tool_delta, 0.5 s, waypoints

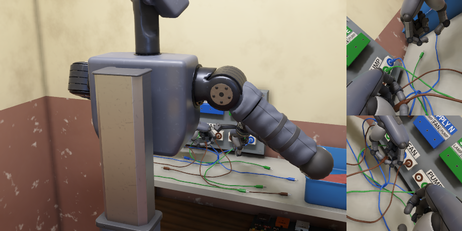R 239 573 1416, 7 98 17, -9 -16 98, 9, tips 18 30 107, 18 64 108, 6 43 74, -10 40 66, -21 39 60. L 132 589 1532, 27 96 9, -96 27 -6, 0, tips 18 -37 105, 19 -57 107, 7 -45 63, -10 -43 56, -22 -42 51. Base. Camera 673, 0 28 96, 100 2 0

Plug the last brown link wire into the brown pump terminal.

R494403532517494549500t499499500i500499500m500500500r500500500l500500500 L494418523513507540500t504480488i505520485m500500500r500500500l500500500 B500500500
